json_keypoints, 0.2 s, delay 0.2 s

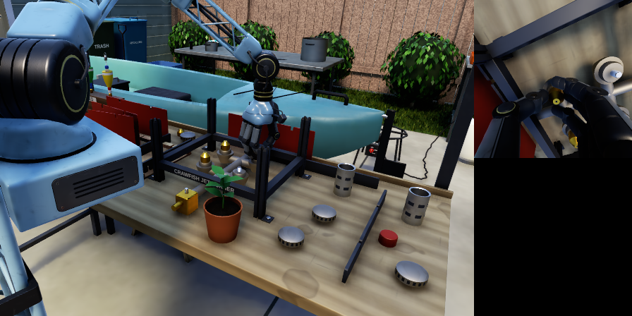R 693 49 94, 1 0 -100, -98 20 -1, 26, tips 0 -20 175, 30 5 174, 0 30 181, -30 8 175. Base. Camera -96 -614 544, 65 63 -42, 71 -71 3
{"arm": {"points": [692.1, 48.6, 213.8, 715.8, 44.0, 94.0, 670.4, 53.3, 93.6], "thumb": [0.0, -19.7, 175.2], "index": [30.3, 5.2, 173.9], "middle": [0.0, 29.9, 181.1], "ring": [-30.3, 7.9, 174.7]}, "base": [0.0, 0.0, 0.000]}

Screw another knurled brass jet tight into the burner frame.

{"arm": {"points": [692.1, 49.4, 211.4, 714.9, 38.0, 91.4, 669.4, 62.5, 91.5], "thumb": [0.0, -24.6, 174.3], "index": [30.3, 12.1, 173.9], "middle": [0.0, 32.6, 179.6], "ring": [-30.3, 13.7, 174.5]}, "base": [0.0, 0.0, 0.001]}
